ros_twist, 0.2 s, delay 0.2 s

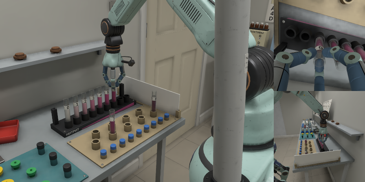R 552 -75 125, 1 1 -100, 26 97 1, 13, tips 0 -14 146, 12 7 146, -13 8 146. Base. Camera -225 615 546, 62 -67 -40, -73 -68 1

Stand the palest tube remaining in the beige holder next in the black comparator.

twist: {linear: {x: 0.000, y: 0.000, z: 0.002}, angular: {x: 0.00, y: 0.00, z: 0.00}}
gripper: {position: 0.018}
thumb: {thumb_x: 0.000, thumb_y: -0.041, thumb_z: 0.015}
index: {index_x: 0.047, index_y: 0.026, index_z: 0.019}
middle: {middle_x: -0.047, middle_y: 0.026, middle_z: 0.019}
cmd_vel: {linear: {x: 0.000, y: 0.000}, angular: {z: 0.00}}
